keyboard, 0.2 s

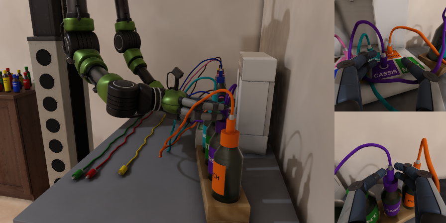R 125 173 586, 93 8 -36, -36 -6 -93, 18, tips 0 -18 145, 12 17 146, -12 17 146. L 143 302 930, 88 8 -46, -47 11 -88, 52, tips 0 33 146, 12 -37 146, -12 -37 147. Base. Camera 396, 0 29 96, 100 0 0

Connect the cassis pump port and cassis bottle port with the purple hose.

R> a10 r2 w3 j1 z6 L> a15 r5 w8 i1 e1 j1 z26 thumb 0 8 -2 index 0 1 0 middle 0 -3 -1
